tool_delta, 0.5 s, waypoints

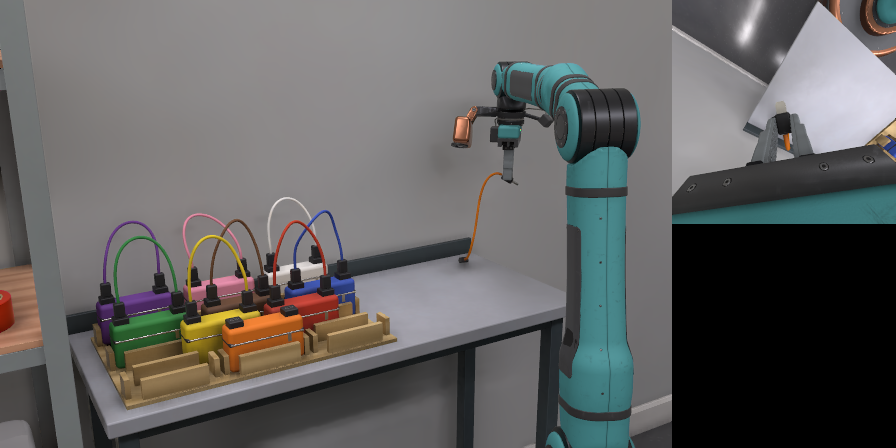R 402 392 1797, -2 100 -2, -28 -3 -96, 19. Base. Camera 645, -1 27 96, 100 3 0

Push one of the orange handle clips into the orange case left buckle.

R441431396502490487481 B500500500
